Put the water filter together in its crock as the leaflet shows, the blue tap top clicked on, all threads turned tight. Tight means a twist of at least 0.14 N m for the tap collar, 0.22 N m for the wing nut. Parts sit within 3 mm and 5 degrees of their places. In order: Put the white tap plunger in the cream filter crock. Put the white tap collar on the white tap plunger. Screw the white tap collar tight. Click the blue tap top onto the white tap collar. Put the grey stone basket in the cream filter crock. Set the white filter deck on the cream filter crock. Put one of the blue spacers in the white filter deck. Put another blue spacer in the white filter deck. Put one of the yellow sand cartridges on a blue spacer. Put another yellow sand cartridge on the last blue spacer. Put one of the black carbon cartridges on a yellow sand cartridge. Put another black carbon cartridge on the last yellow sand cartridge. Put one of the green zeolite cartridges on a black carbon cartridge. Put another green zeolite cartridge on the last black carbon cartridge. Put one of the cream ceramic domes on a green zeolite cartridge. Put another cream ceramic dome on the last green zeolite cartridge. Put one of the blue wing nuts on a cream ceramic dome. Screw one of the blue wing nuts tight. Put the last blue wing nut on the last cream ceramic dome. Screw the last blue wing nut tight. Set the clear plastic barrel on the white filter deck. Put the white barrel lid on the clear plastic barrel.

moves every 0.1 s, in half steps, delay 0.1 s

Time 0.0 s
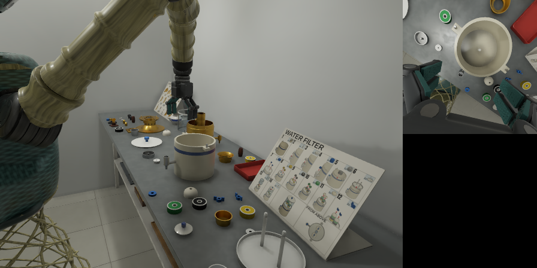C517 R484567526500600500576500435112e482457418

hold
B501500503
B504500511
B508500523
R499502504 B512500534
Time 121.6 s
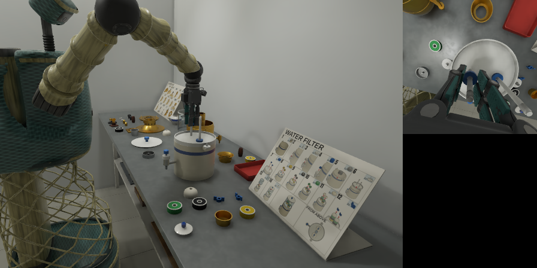C517 R494582543500600500547500411027e447476443

R500542500e513512506
R499520502e507506501
hold
hold
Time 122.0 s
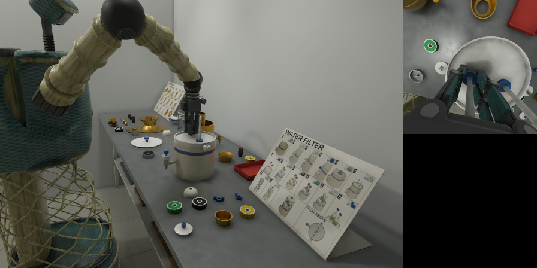C517 R494586542500600500547500411027e449478443

hold
R500500500500500500513
hold
hold
hold
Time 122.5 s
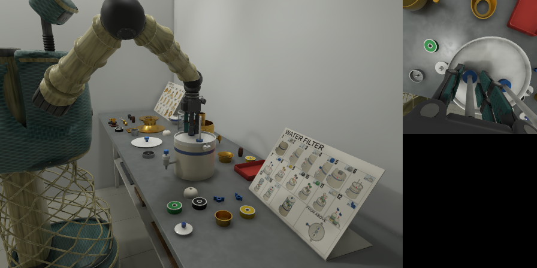C517 R494586542500600500547500411040e449478443

R499486502
R499462502
R499432502e478484489
R497408500e470478486
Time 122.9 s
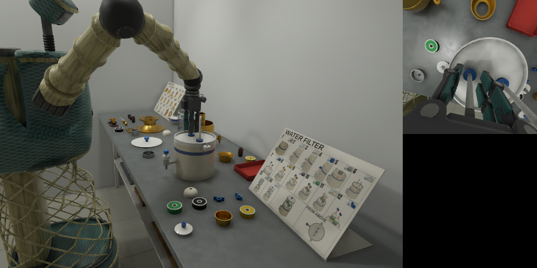C517 R494581542500600500547500411040e446476442

R500394500e466474487
R503392503e468472494
R518412510499496502523e485478508
R543444520497488500500e511486527
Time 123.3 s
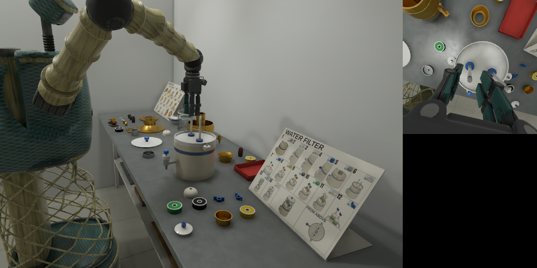C517 R495559543501600501547500412040e440470440

R565480528497480500500e534498541
R574510533500470500500e547512547
R575530532500464500500e551522548
R574538530500462500500e552528546
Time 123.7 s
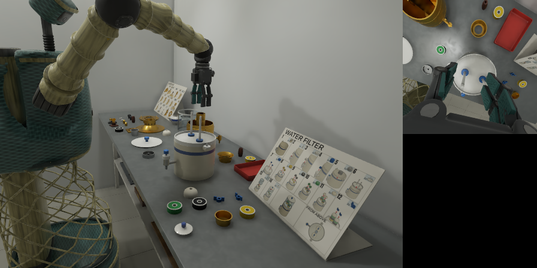C517 R508556549500600500562500421063e449472450

R572544532501460498500e552532546
R571546533501460498500e549534544
R568550531501462498500e549536544
R568552531501462498500e547538544
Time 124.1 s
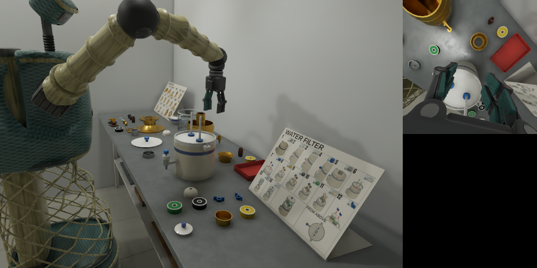C517 R524565555499600500582500442063e460479460

R567554529500462497500e545540543
R565556528500460497500e544544544
R564556527501460498500e542544543
R562556526501462498500e539546543
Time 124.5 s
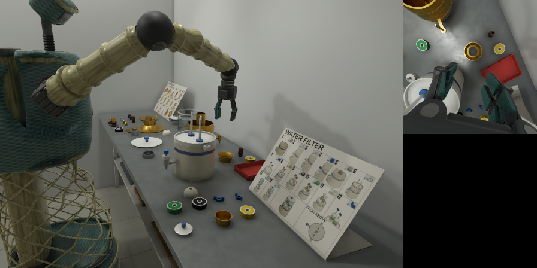C517 R538577561499600500595500468063e469488470

R561558527500462497500e538548545
R561562527500462497500
R561562527501462498500
R559564526501462498500
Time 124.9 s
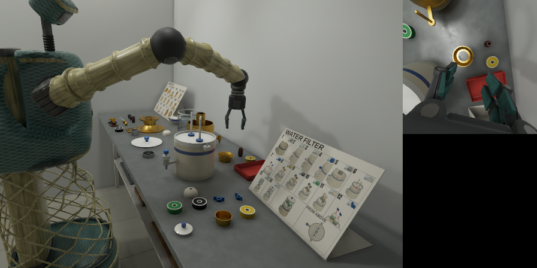C517 R551589567499600499600501496063e477499481

R558564525501462498500
R555566522500462497500e528562541
R552570522500462497500
R549576523501464498500
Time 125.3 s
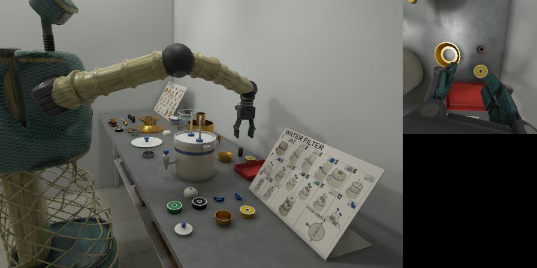C517 R564603572499600499597501525063e484512492

R540572518501470498500
R527562512500482497500
R513540506
R503518503
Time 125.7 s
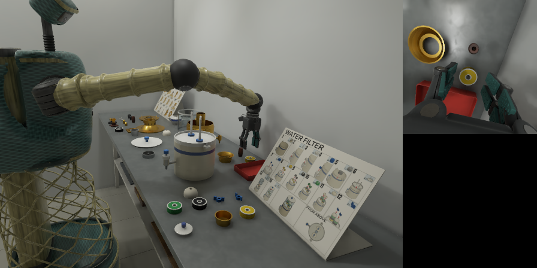C517 R571617575499600499591501542063e487521499

R499502502501500498500
hold
hold
hold
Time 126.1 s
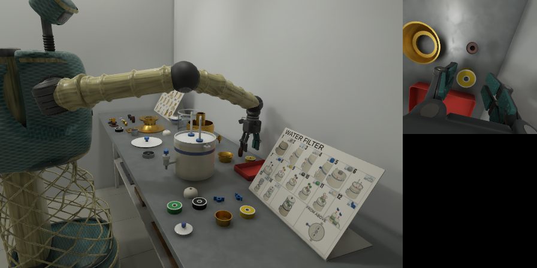C517 R571618575500600500591500542063e487521499

R504508483
R508518468e501516477
R509534471
R504546485
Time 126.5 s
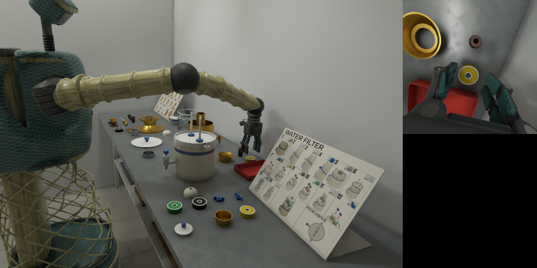C517 R573622570500600500591500542063e487524496

R500548497
R500538500
R498522499
hold
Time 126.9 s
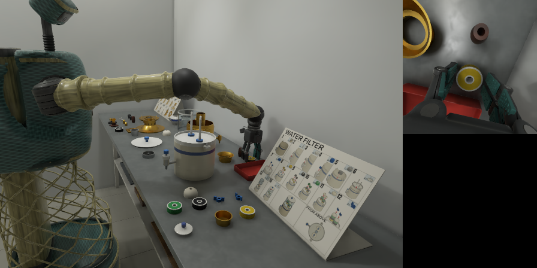C517 R573630569500600500591500542063e488528497

hold
R499496502500500500460
R500498500500500500460
R502500501500500500460
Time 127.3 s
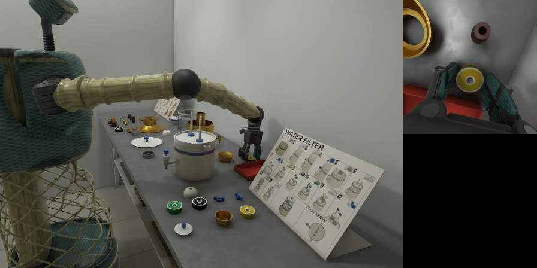C517 R573630569500600500591500542051e488528497

R500500500500500500460
R499500502500500500490
R499500502500500500490
R499500502500500500490
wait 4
R500476500
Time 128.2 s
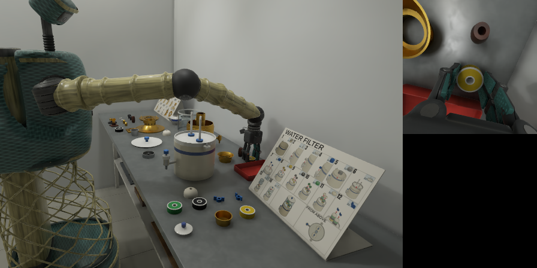C517 R573630570500600500591500542051e488528497

R498448499e493474486
R493416499e490460478
R484400497e485448472
R471392491500500500500e481434463
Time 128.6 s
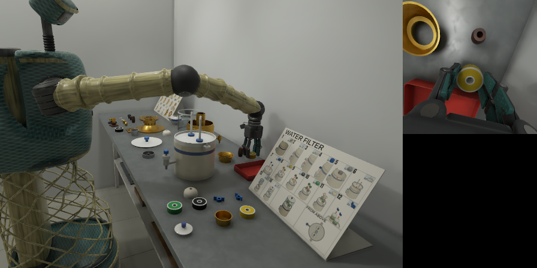C517 R572617569500600500591500542051e486520493

R456398484e476432451
R443404481e472436443
R435410477e469440440
R431412476e464444436
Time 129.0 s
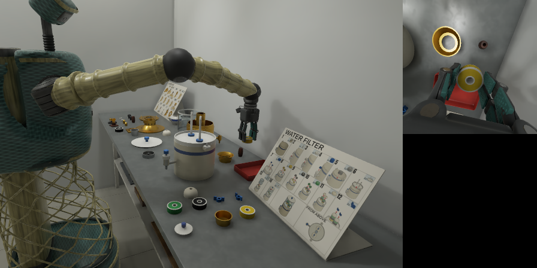C517 R562596566501600500591499542051e480506481

R428414477e463448441
R427420475e462452442
R422422474499500502500e459454440
R419424472e459460440
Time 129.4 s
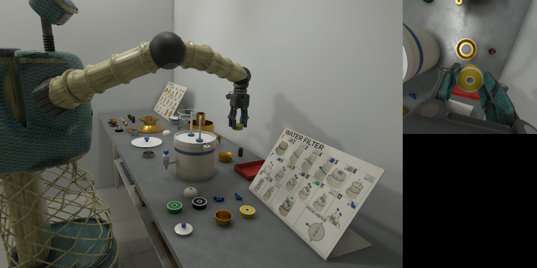C517 R547579561501600501591499542051e471495467

R418426471e459466440
R417430472e458468441
R414434472e456472443
R412438471e455478444
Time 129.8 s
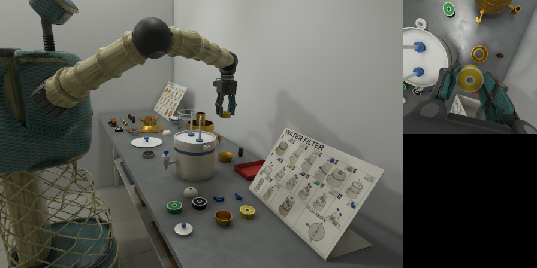C517 R529563554501600501591499542051e462488453

R409442468e455484442
R408448467e455488442
R405456467e455492442
R408480470e461502447
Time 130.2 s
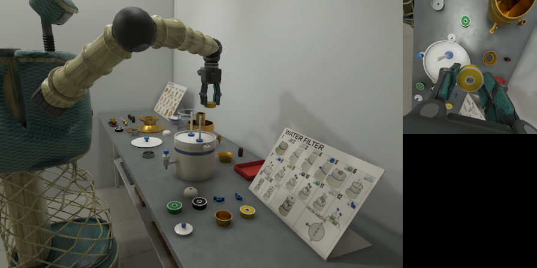C517 R510551548501600501591499542051e451485440

R417502472e469510453
R446524481e484516469
R475536492499500502500e499516486
R493528499
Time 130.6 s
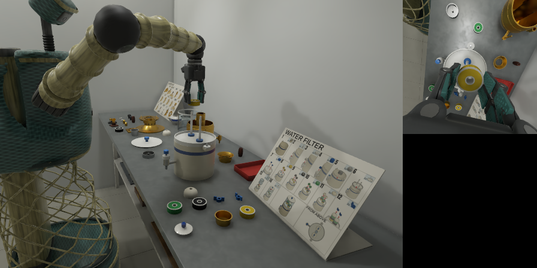C517 R495553543501600501591499542051e447488432

R497510500
hold
hold
R496506502
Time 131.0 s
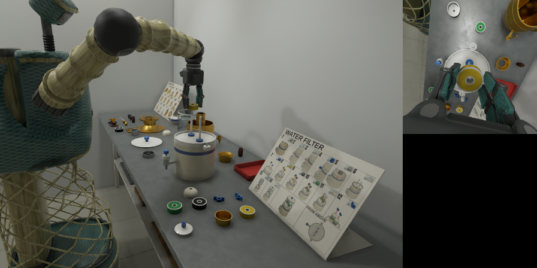C517 R494555542500600500591500542051e447488432

R495514503
R496518502
R499520502
R500528500
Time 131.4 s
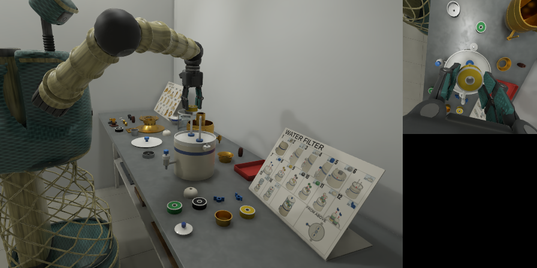C517 R494559543500600500591500542051e448489432

R498540499
R499556502
R500570503e517524501
R499578502e519530503
